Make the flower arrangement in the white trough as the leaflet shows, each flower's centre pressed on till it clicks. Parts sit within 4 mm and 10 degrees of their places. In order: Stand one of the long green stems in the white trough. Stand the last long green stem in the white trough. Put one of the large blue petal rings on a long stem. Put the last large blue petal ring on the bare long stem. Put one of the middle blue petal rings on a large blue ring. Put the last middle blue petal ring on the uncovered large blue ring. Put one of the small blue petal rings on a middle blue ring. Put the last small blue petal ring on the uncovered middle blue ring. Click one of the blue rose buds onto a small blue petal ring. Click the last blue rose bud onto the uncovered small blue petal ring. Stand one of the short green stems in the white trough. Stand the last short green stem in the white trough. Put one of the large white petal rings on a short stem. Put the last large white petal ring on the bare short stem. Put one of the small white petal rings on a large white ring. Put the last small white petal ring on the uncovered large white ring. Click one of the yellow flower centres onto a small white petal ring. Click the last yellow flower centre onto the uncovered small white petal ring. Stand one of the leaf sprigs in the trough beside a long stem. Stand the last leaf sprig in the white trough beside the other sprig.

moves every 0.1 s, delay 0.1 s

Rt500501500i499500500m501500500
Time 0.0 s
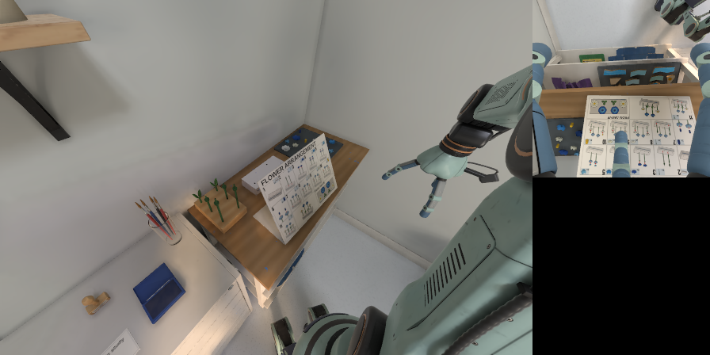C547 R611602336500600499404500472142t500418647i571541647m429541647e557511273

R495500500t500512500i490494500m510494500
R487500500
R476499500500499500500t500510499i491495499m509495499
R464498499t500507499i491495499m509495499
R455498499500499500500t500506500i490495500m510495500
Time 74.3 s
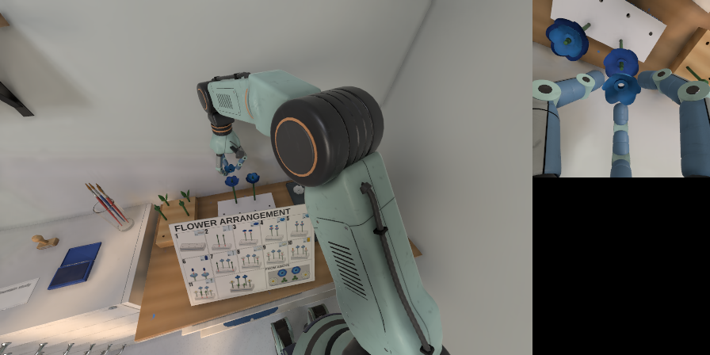C546 R467610369500600500401500486039t500472646i524514646m476513646e517531299

R499517501
R499518501
R500516501
R500513501
R500511500
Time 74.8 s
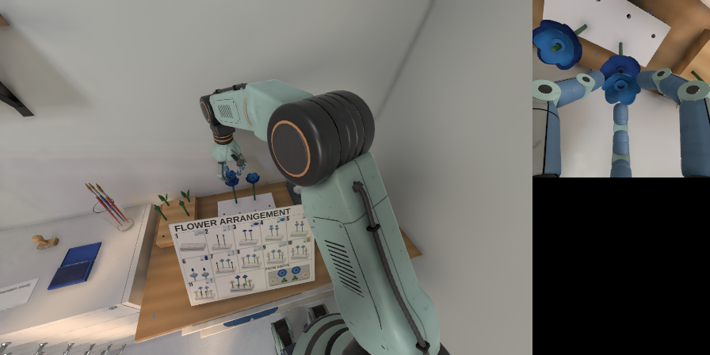C547 R467619370500600500401500486039t500472646i524514646m476513646e516533301

R500509500
R500505500
R500502500
hold
hold
hold
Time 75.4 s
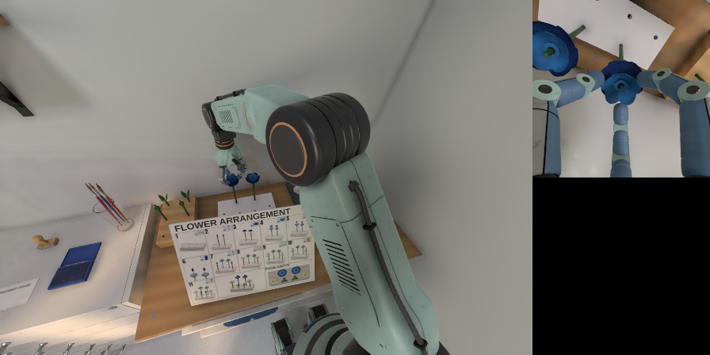C547 R467623370500600500401500486039t500472646i524514646m476513646e516533301

R499501500
hold
R500501500
R500501500
R500501500
R500502500
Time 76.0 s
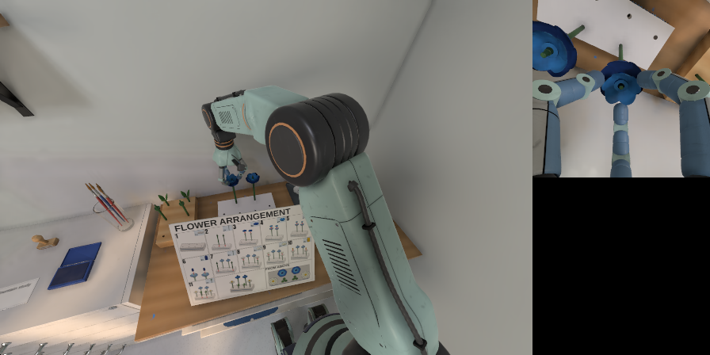C547 R467623370500600500401500486039t500472646i524514646m476513646e515534302

hold
R500501500
R500501500
R500502500
R500502500
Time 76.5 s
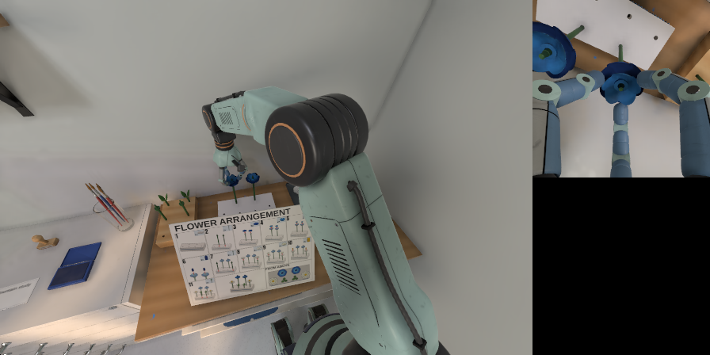C546 R467624370500600500401500486039t500472646i524514646m476513646e515534302

hold
R500501500
hold
hold
hold
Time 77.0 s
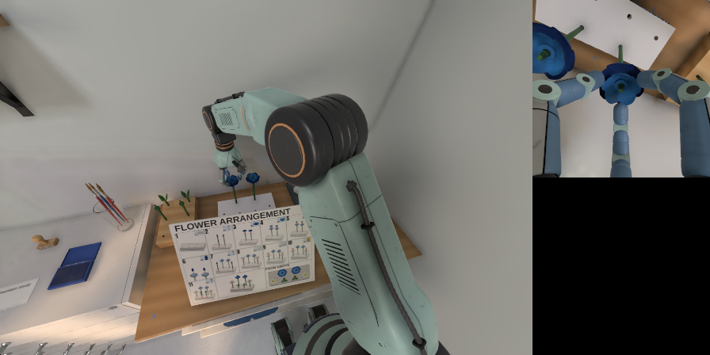C546 R467625370500600500401500486039t500471646i524514646m476513646e515534302

hold
hold
hold
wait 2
Ri499500500
Rt500501500m501500500
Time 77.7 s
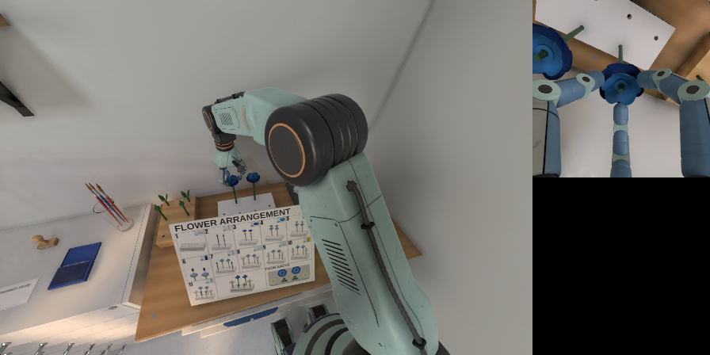C546 R467625370500600500401500486039t500471646i524514646m476513646e515534302

Rt500499500i501501500m499501500
Rt500497500i502501500m497501500
Ri502501500
Rt500499500
Rm499501500
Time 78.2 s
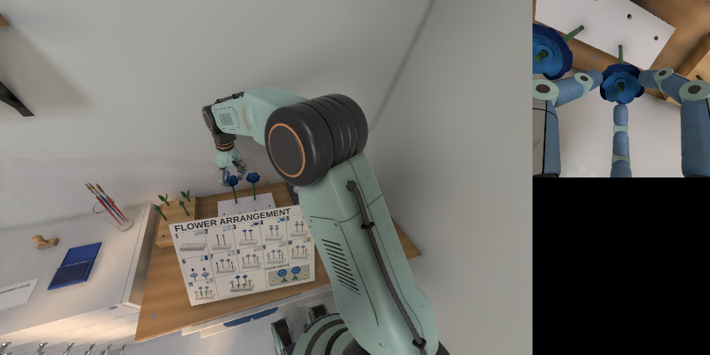C547 R467625370500600500401500486044t500469646i526515646m474514646e515534302

Rm499501500
Ri501500500m499501500
Rt500499500
Ri501501500
R500499500t500503500i497499500m503499500
R500493500t500502499i497499499m503499499
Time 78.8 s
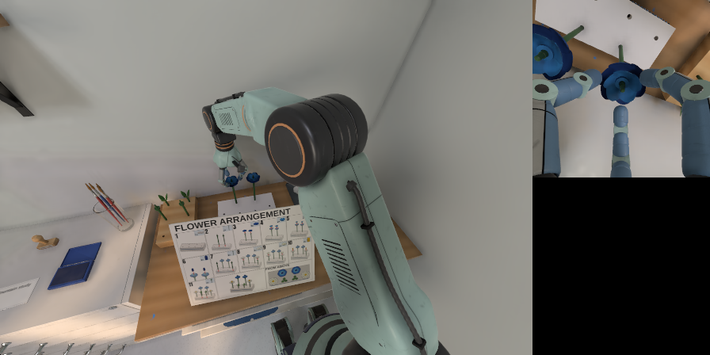C547 R467625370500600500401500486046t500468646i527515646m473515646e515534302

R500485500t500502500i499499500m502500500
R502473500t500502500i498499500m502499500
R504462500t500501501i499499501m501500501
R512460500t500501500i498499500m502499500
R522466500t500501500i499500500m501499500
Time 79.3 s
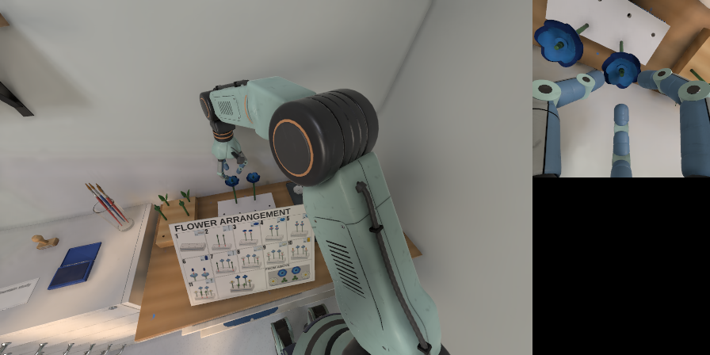C547 R468611370499600500401500486040t500472647i524514647m476514647e518530299

R527480501500506500500t500502499i497498499m503498499
R529497501500513500500t500501500i500500501m500499500
R533512502500516500500i501500500
R538521503500517500500
R541526503500516500500m500501500
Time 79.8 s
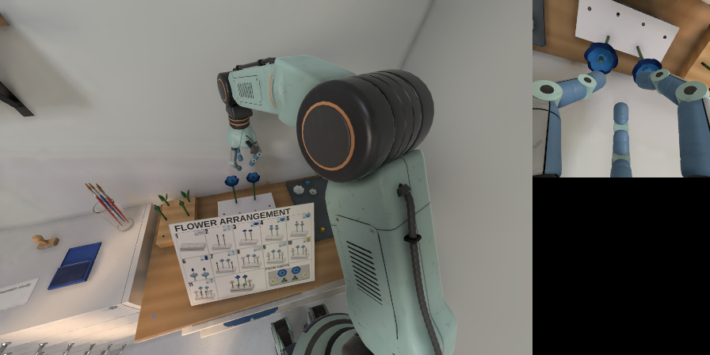C546 R485607370499600501400499505037t500473646i523513647m477513646e527524295

R543529504501515500500m500501500
R542531506501515500500
R541530508500514500500
R540531511500514500500
R540531514501515500500
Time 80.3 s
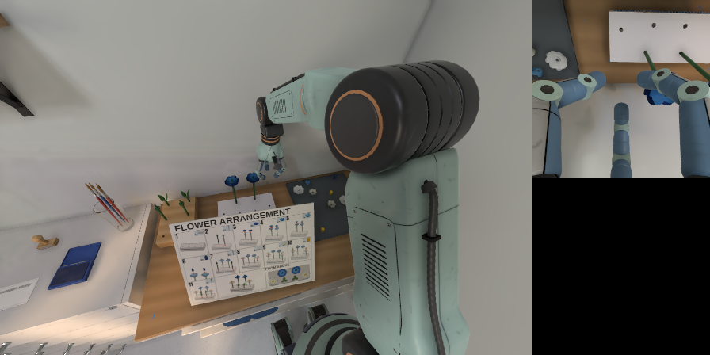C546 R508624373498600501406498533038t500473646i524513646m477514646e534524298

R539531517501515500500
R538530520501515500500
R536530523501515500500
R535529526501515500500
R534529528501514500500
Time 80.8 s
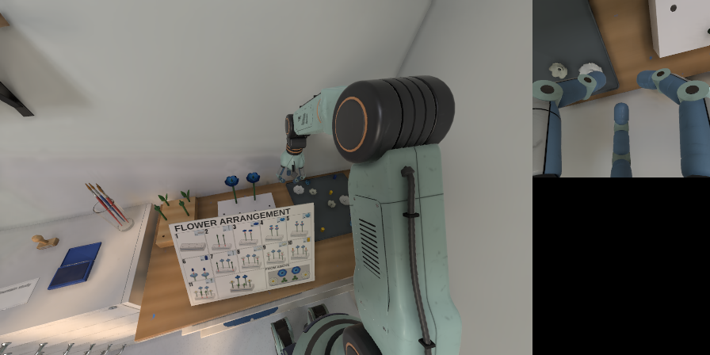C546 R529641384498600503419497558038t500473646i524513646m477514646e540533310

R533529529501514500500
R532528529501514500500
R532528529501514500500
R530526528501513500500
R527525526501512500500
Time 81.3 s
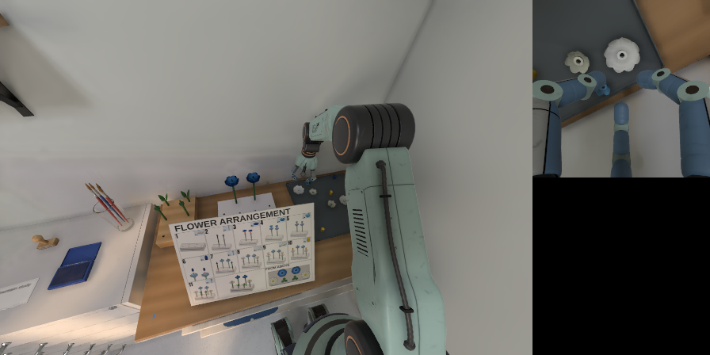C547 R547656400499600504437496578038t500473646i524513646m477514646e547549324

R521519520501510500500
R514512513501506500500
R507506506501503500500
hold
hold
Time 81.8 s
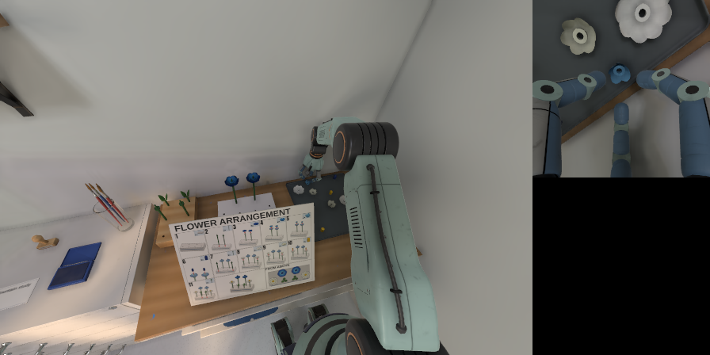C547 R555664407499600504448496585038t500473646i524513646m477514646e551557329

hold
R500508500
R500516500
R500518500
R500516500
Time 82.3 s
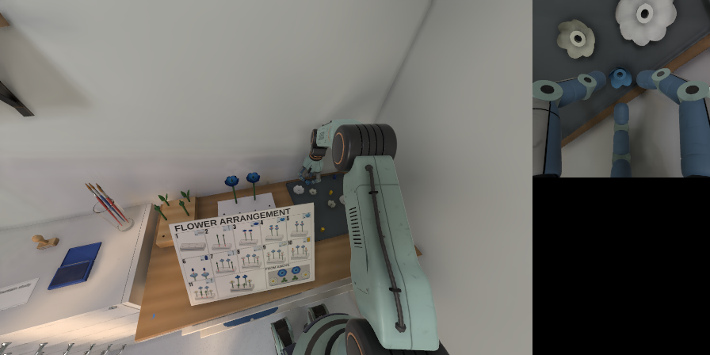C547 R555668407499600505448496585038t500473646i524513646m477514646e551560330

R500510500501500500500
hold
hold
Rt500504500i496498500m504498500
R499500500
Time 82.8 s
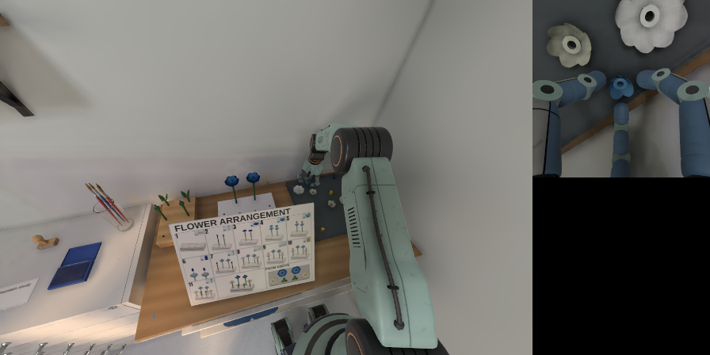C546 R556672407499600505448495585038t500473646i524513646m477514646e551561331

Rt500504500m504498500
Ri498499499m502498499
Rt500502499i498499499m502498499
Rt500501500
R500499499t500501500i498499500m502499500
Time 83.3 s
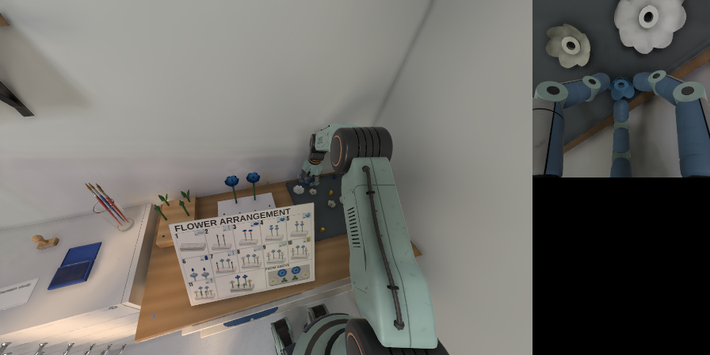C547 R555672407499600505448495585028t500478646i520511646m481511646e551561331

R500492499
R499483499
R496473496500499500500t500502499
R492467490499497500500
R486470483500491500500
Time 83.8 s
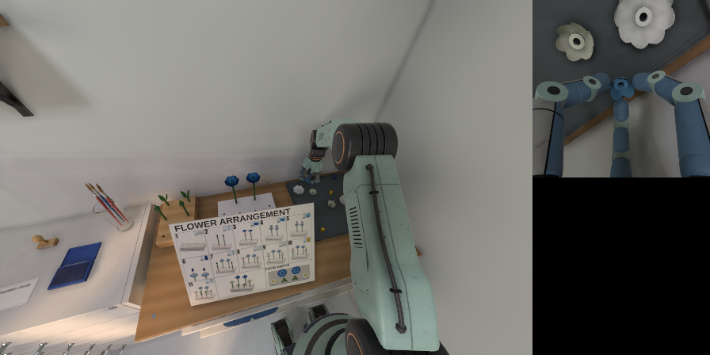C547 R554663406499600506447495585027t500478646i519511646m482511646e550553327

R480477477500485500500i498498499m502499499
R476479473499483500500t500501500
R474478471499482500500
R473478470499482500500i498499499
R472478470499482500500
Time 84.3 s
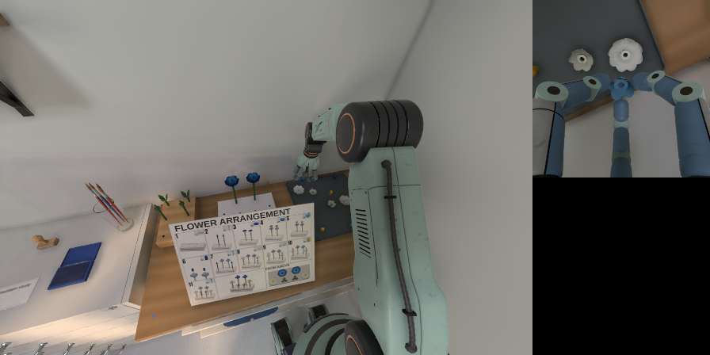C547 R542650392498600505425495566027t500478646i519511646m482510646e544537315

R471478473500482500500
R471478477500483500500
R470477479499482500500
R470477482499482500500
R467476485499482500500
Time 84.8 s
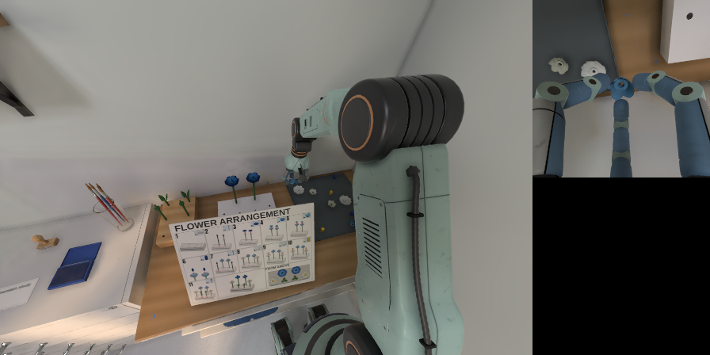C546 R526637379496600504407495537027t500478646i519511646m482510646e539526302

R465475488499483500500
R463474491499482500500
R462474494500482500500
R462475497500483501500
R462475499499483501500
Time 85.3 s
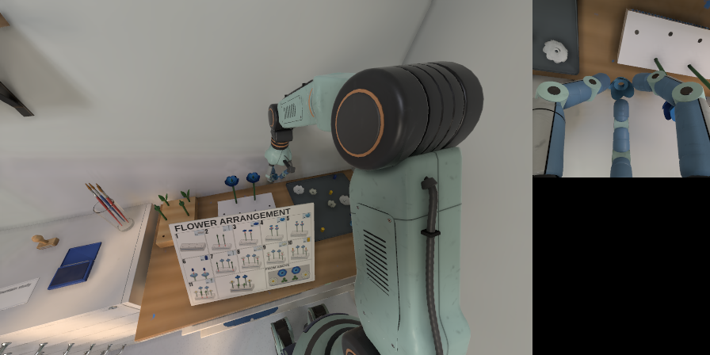C546 R506623374496600503400496504027t500478646i519511646m482510646e533524297

R464477501499484500500
R467478501500485500500
R476484500500489501500
R485490500500493501500
R493496500500496500500
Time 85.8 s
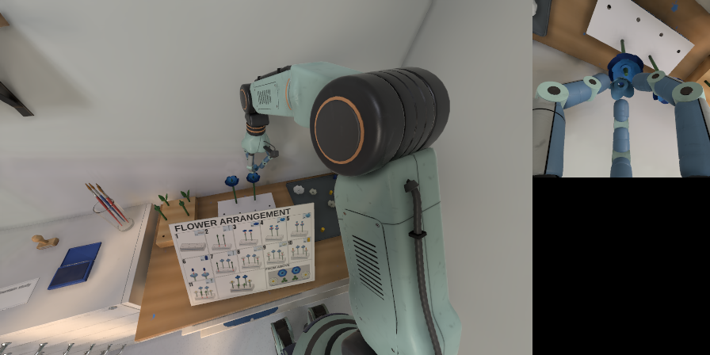C546 R489612374495600501403495478027t500478646i519511646m482510646e528525297

hold
R500500500
hold
R501501500
R500506501
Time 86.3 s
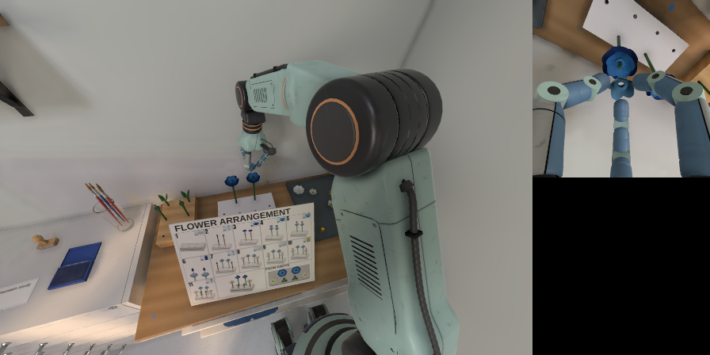C546 R488611374495600501403495476027t500478646i519511646m482510646e527525297

R500512501
R500516500
R500516500
R500514500
R500512500
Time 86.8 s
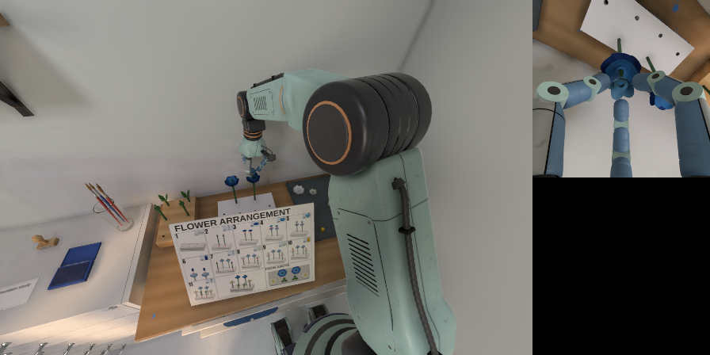C547 R488619374495600501403495476027t500478646i519511646m482510646e527527299

R500510500
R500509500
R500505500
R500502500
hold
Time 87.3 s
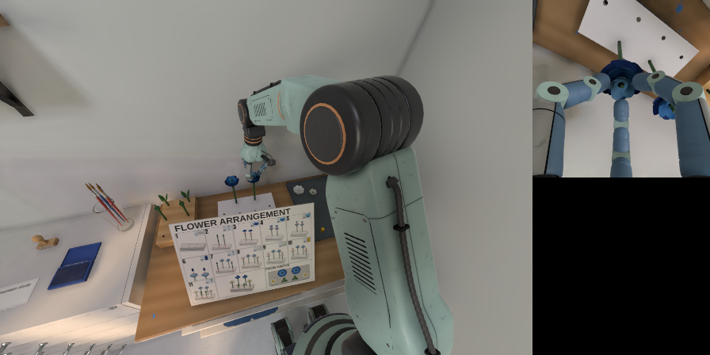C546 R488623374495600501403495476027t500478646i519511646m482510646e526528300

hold
Rt500501500i499499500m501499500
Rt500501500i499500500m501500500
Rt500498500i502501500m498501500
Rt500497500
Rt500498500
Rt500499500m498501500
